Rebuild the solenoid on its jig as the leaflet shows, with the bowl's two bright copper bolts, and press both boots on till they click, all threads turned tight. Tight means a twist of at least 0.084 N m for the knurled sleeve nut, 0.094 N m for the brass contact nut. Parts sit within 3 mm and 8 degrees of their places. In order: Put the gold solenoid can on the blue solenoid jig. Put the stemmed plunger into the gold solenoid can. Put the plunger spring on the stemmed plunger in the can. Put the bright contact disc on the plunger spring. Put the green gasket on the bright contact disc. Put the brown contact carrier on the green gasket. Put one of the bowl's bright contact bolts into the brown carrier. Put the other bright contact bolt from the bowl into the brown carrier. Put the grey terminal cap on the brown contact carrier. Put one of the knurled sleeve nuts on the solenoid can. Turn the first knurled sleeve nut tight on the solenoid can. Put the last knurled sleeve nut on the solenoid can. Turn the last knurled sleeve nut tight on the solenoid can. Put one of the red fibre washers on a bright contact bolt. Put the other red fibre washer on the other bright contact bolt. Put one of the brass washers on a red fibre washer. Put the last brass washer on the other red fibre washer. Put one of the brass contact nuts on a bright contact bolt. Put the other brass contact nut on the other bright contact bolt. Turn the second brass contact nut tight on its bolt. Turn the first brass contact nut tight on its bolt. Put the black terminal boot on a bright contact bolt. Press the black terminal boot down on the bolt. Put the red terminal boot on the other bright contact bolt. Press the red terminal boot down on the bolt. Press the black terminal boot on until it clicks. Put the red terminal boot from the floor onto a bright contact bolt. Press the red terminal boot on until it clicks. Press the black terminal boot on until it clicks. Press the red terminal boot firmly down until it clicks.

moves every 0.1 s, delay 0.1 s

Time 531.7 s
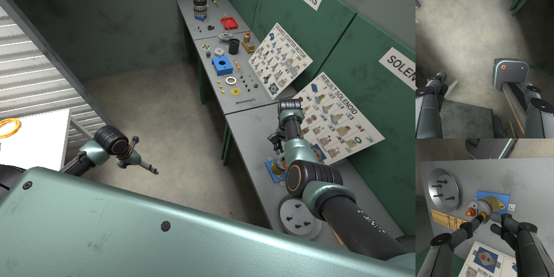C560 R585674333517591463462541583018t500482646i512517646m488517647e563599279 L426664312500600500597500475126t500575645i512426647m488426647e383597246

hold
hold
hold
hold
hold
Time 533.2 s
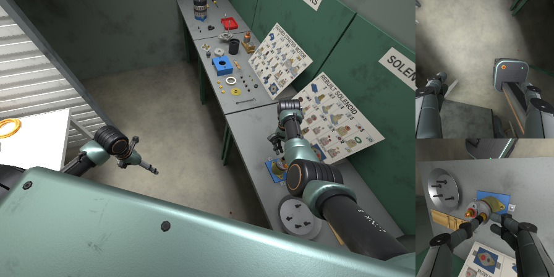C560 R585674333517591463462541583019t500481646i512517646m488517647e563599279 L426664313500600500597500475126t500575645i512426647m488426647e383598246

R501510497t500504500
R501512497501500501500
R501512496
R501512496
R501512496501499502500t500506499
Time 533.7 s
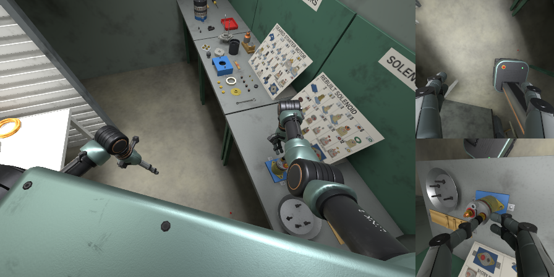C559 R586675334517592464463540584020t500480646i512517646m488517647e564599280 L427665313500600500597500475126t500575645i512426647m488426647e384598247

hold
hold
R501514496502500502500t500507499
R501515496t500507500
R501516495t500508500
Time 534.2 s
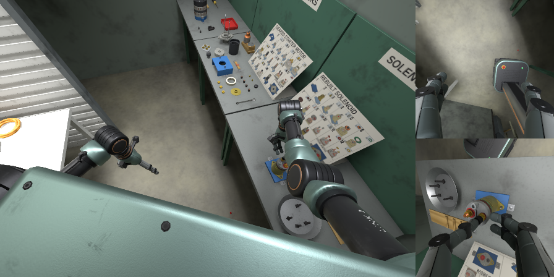C559 R586675334517592464462539584020t500480645i512517646m488517647e564599280 L427664313500600500597500475126t500575645i512426647m488426647e384598247

R501517495
Rt500509499
hold
R501518495502500502500
Rt500510499
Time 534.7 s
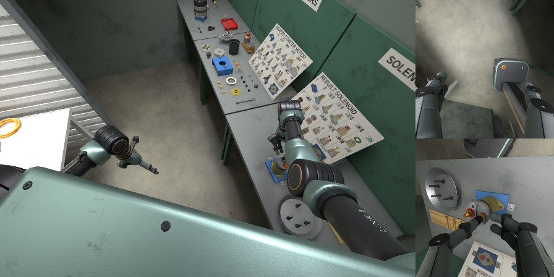C559 R586675334517592464462540584020t500480645i512517646m488517647e565599280 L427665313500600500597500475126t500575645i512426647m488426647e385598247

hold
R501517496
R501515496t500511499
R501512497500499502500
R500509497
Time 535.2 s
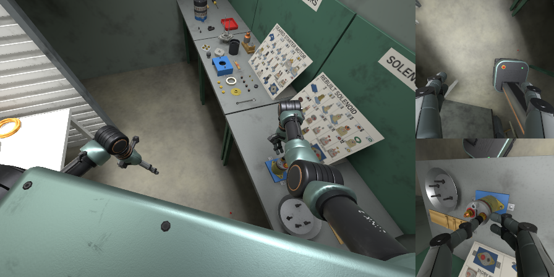C559 R586674334517592464463540584019t500481646i512517646m488517647e564599280 L427664313500600500597500475126t500575645i512426647m488426647e384598247

R500506498500500501500
R500504499
R499502500
R499502499501500501500
hold
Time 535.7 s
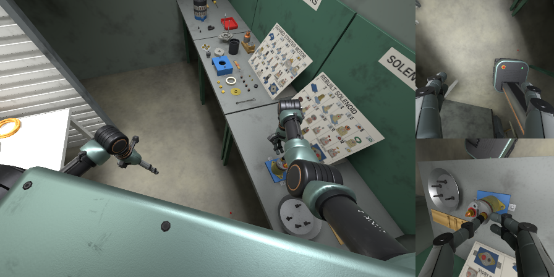C559 R585674333517591463463541583016t500484647i512517646m488517647e563599279 L426664313500600500597500475126t500575645i512426647m488426647e383598247

Rt500507497
Rt500506497
hold
Rt500505497
R499502500
R499500500500499500500t500505497
R499497501t500505498
R499496500t500504498
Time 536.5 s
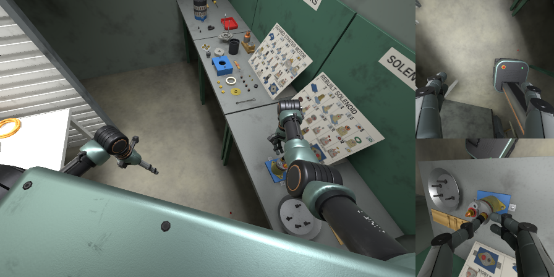C560 R585673333517591463462541583016t500484645i512517646m488517647e563599279 L426664313500600500597500475126t500575645i512426647m488426647e383598246

R500495499t500503499
R501495498t500497501
R501494498t500495502
R501496498
hold
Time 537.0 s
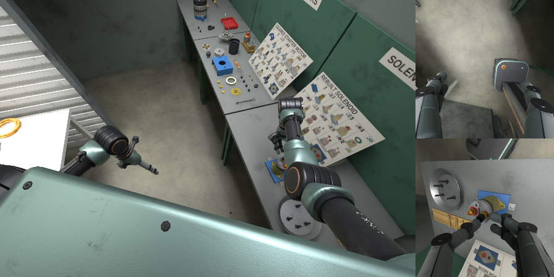C560 R585671333517591463462541583016t500484645i512517646m488517647e562600278 L426664312500600500597500475126t500575645i512426647m488426647e383597246

hold
hold
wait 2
R500493498t500495500i500504500m500504500
R500486497
R500479493502499501500
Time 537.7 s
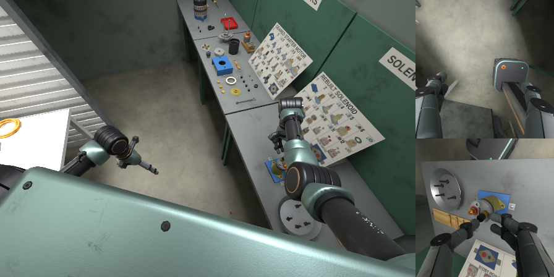C560 R585669333517591463462541583021t500480645i512519646m488519647e562601277 L426664312500600500597500475126t500575645i512426647m488426647e383597246

R499476488505497502500t500499500
R498482480507495502500
R498489474509494503500
R498493470511493503500
R498493467513492503500
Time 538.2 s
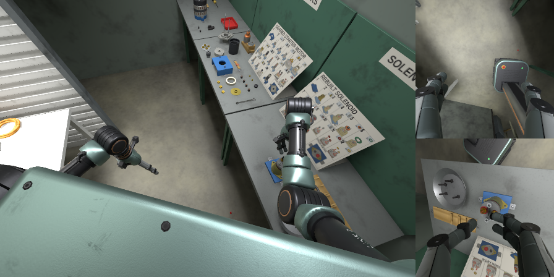C560 R584660324516596477454528584026t500478645i512521646m488521647e557615258 L426664312500600500597500475126t500575645i512426647m488426647e383597246

R497492464514491503500
R497491462514490503500
R497491462515490502500
R497492461516490502500
R498492460516489501500
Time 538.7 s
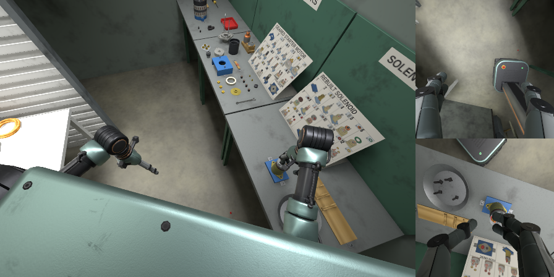C560 R582656306513599507438503578026t500478645i512521646m488521647e555623225 L426664313500600500597500475126t500575645i512426647m488426647e383598246

R498492463515490500500
R497493467513492500500
R498495476510494501500
R499497485506496501500
R500498494503498500500
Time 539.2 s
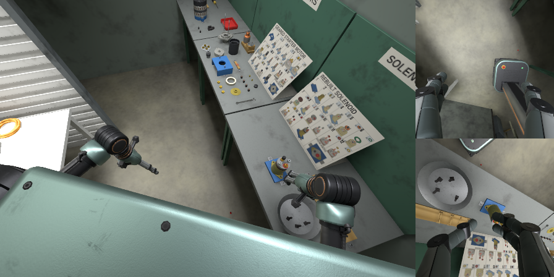C559 R580653290509594532427485566026t500478645i512521646m488521647e565618195 L426664313500600500597500475126t500575645i512426647m488426647e383598247

hold
R500500500
hold
hold
hold
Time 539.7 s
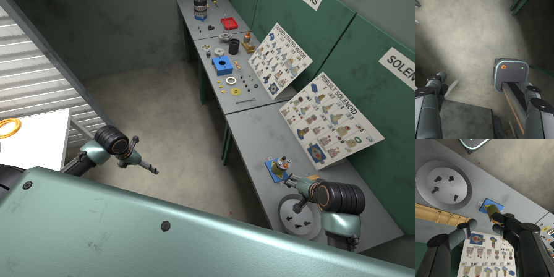C560 R580653289509594533426484565026t500478645i512521646m488521647e565618193 L426664313500600500597500475126t500575645i512426647m488426647e383598247

B498503500
B493511500
B486524500
B479536500
B474545501
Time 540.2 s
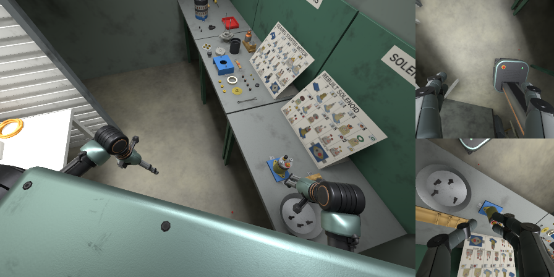C560 R578653288508594533426483565026t500478645i512521646m488521647e559618191 L425664312499600500597501475126t500575645i512426647m488426647e377597245

B471549501
B471549501
B475543500
B481533500
B487522500
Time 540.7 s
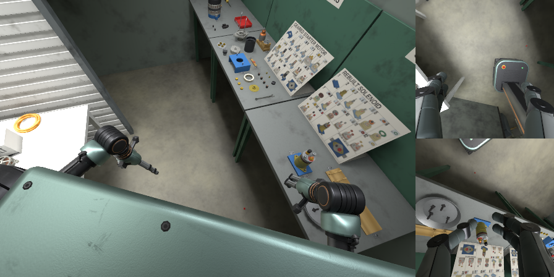C559 R581652289510594533426484565026t500478645i512521646m488521647e566618194 L427665313501600500597500475126t500575645i512426647m488426647e384598247

B494510500
hold
hold
hold
hold
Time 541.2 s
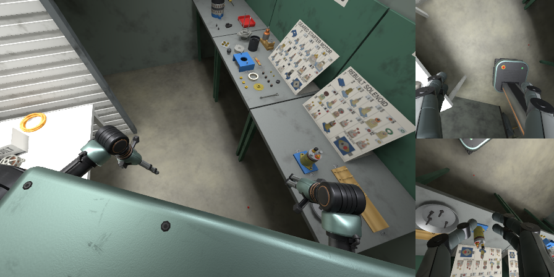C560 R580653289509594533426484565026t500478645i512521646m488521647e565618193 L426664313500600500597500475126t500575645i512426647m488426647e382598247

hold
hold
hold
hold
hold
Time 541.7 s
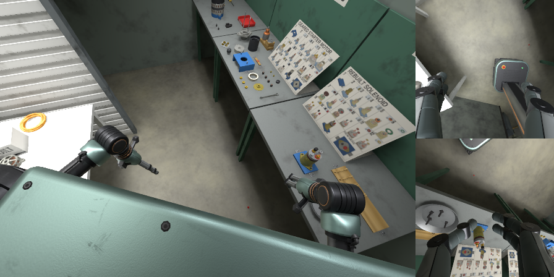C559 R580653289509594533426484565026t500478645i512521646m488521647e565618193 L427664313500600500597500475126t500575645i512426647m488426647e384598247

hold
R500502499 L500502499
R500505499e500506500 L500506499e500506500
R500509499e500511500 L500509499e499510501
R500512499e500514500 L501511499e498512501
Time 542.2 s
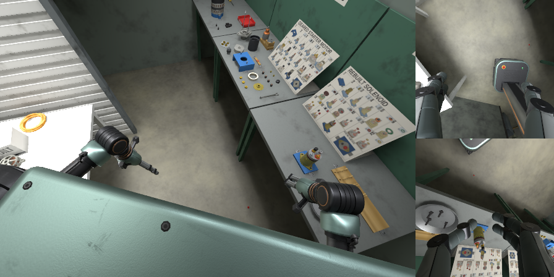C559 R580653289509594533426484565026t500478645i512521646m488521647e565618193 L426665313500600500597500475126t500575645i512426647m488426647e384598246

R500514499e500516500 L501514500e499515501
R501517499e501519500 L500517500e499518501
R501520500e500520500 L500520499e500520500
R500524500e499521500 L500523499e503523498
R500525499e497520499 L501525499e505525497
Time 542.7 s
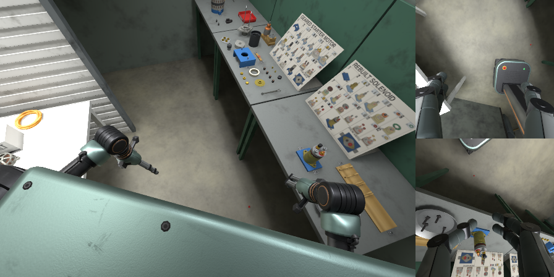C559 R580653289509594533426484565026t500478645i512521646m488521647e565618193 L426665313500600500597500475126t500575645i512426647m488426647e383598246

R500522498e499520499 L501522499e503523499
R500521499e500521500 L500520499e500521500
R501520499e501521500 L500519500e499520501
R501521499e500521500 L500521500e501521500
R500521499e499520500 L500521499e501521500
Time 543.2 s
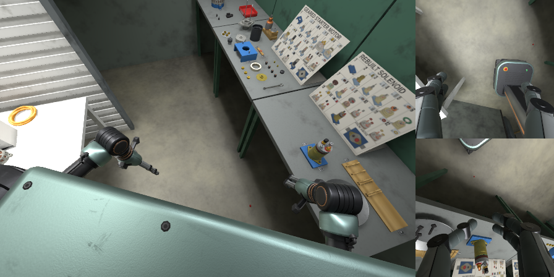C559 R580654289509594533426484565026t500478645i512521646m488521647e564618193 L426666313500600500597500475126t500575645i512426647m488426647e384599246

R500519500e500520500 L500518499e499519500
R500519499e500520500 L500519499e500520500
R500519499e500520500 L500519499e500520500
R500518499e501520500 L501518499e499519501
R501520500e501521500 L501519499e500521500
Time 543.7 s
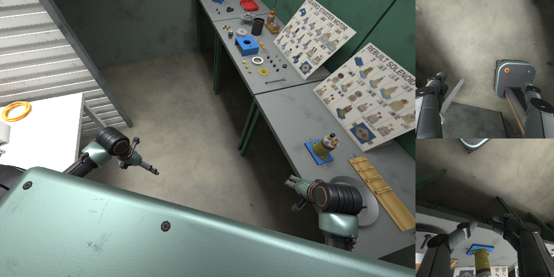C559 R580655289509594533426484565026t500478645i512521646m488521647e564619193 L426666313500600500597500475126t500575645i512426647m488426647e384600246

R501520500e500520501 L500519500e500520500
R500519499e500520500 L500519500e500520500
R500518499e500520500 L500518500e499519501
R500521499e500521500 L500521499e501521500
R500520499e500521500 L500520499e500521500
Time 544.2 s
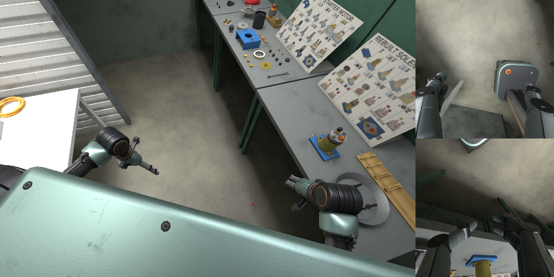C559 R580654289509594533426484565026t500478645i512521646m488521647e564619193 L426666313500600500597500475126t500575645i512426647m488426647e384600246

R500520499e500521500 L501520499e499521500
R501521500e500521500 L501520499e500521500
R501521500e500521500 L500520499e500521500
R500519499e500520500 L500519500e499520501
R500519499e500520500 L500520500e500520500
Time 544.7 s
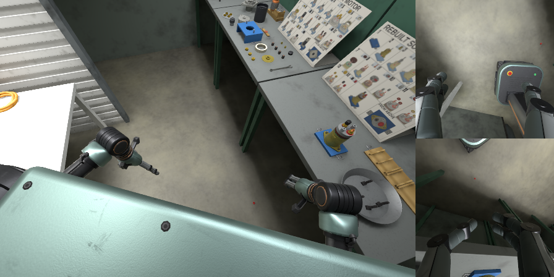C559 R580655289509594533426484565026t500478645i512521646m488521647e564618193 L426666313500600500597500475126t500575645i512426647m488426647e384599246

R500520499e500521500 L500520499e500521500
R500520500e500521500 L500520499e500521500
R500521500e500520500 L500520499e501521500
R501520499e500520500 L501519500e500521500
R501519499e501520500 L501519500e500520500
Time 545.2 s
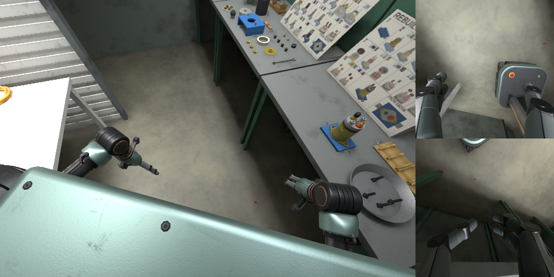C559 R580655289509594533426484565026t500478645i512521646m488521647e564619193 L426666313500600500597500475126t500575645i512426647m488426647e385600246

R500520499e500520500 L500519499e500520500
R500520499e499521500 L500520499e500520500
R500519499e500521500 L500519500e499519501
R500520500e501521500 L500519500e499520501
R500520500e500521501 L500519499e500520500
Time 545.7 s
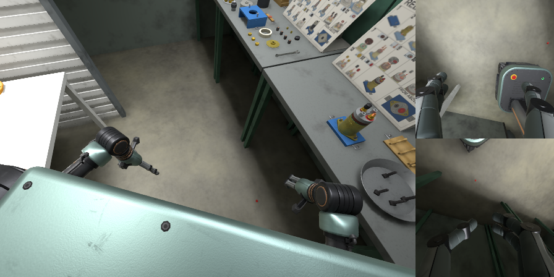C559 R580654289509594533426484565026t500478645i512521646m488521647e564619193 L426666313500600500597500475126t500575645i512426647m488426647e384600246

R501520500e500521500 L500520499e501521499
R501519499e500520500 L500520499e501520500
R500520499e500520500 L501520500e501521500
R500520499e500521500 L501519500e500521500
R500518500e501521501 L500517500e498519501
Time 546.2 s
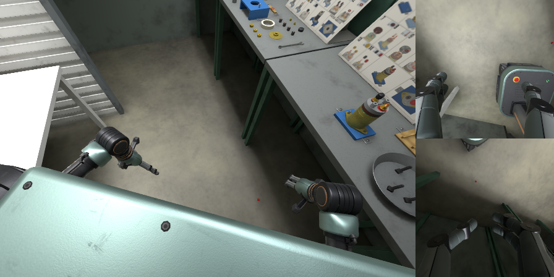C559 R580654289509594533426484565026t500478645i512521646m488521647e564619193 L426666313500600500597500475126t500575645i512426647m488426647e385600246

R500515500e502521501 L500515499e496516502
R500512499e502518501 L500512499e495513503
R500509499e501513500 L500509499e498510502
R500505500e500506500 L500505500e500506500
Re500502500 Le501503499
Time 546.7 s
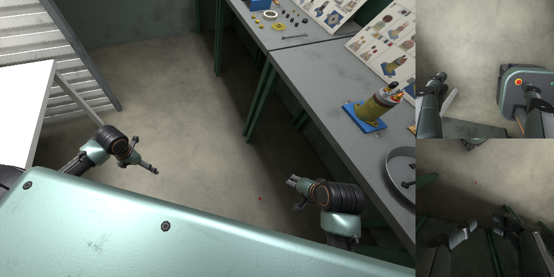C560 R580652289509594533426484565026t500478645i512521646m488521647e565618193 L426664313500600500597500475126t500575645i512426647m488426647e383598247

hold
L500500499
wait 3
R501502499 L501501500
R501505499e501504500 L501504500e501506500
R500508499e500509500 L500507499e499508501
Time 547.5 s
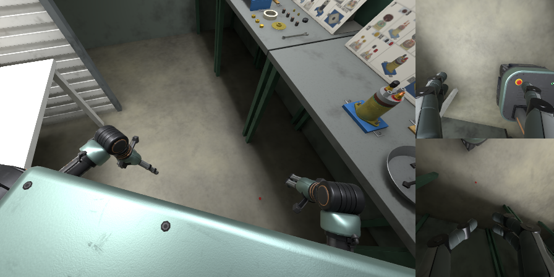C559 R580653289509594533426484565026t500478645i512521646m488521647e565618193 L426665313500600500597500475126t500575645i512426647m488426647e383599247

R500511500e499513501 L500511499e499511501
R500514500e500515500 L500514500e500515500
R500517500e500519500 L500517500e500518500
R500520499e500520500 L500520500e501521500
R500524499e499521499 L500523499e503524498
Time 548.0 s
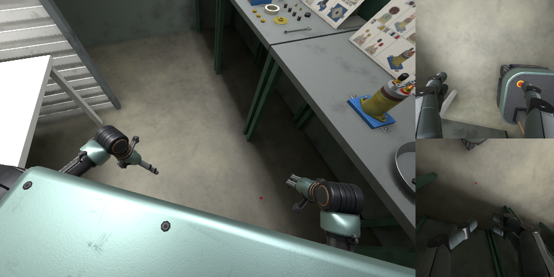C559 R580653289509594533426484565026t500478645i512521646m488521647e565619193 L426665313500600500597500475126t500575645i512426647m488426647e383599247

R500525499e498521499 L501525499e504525497
R500523500e499521500 L501523499e503523498
R500522500e500521500 L500521500e501522499
R501520500e500520500 L500519500e500520500
R500520499e500520499 L500520500e500521500
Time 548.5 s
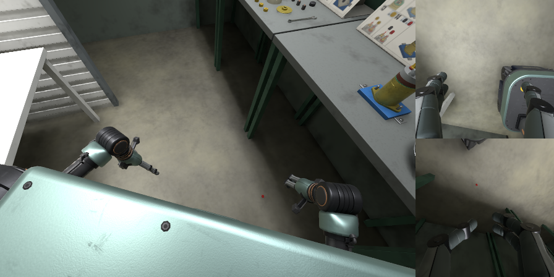C559 R580654289509594533426484565026t500478645i512521646m488521647e564618193 L426666313500600500597500475126t500575645i512426647m488426647e384599246

R500520499e500520499 L500520500e500521500
R500519499e500520500 L500519500e499520500
R500519500e500520500 L500519499e500520500
R501520500e501521500 L500520499e500520500
R501521500e500520500 L500520500e500521500
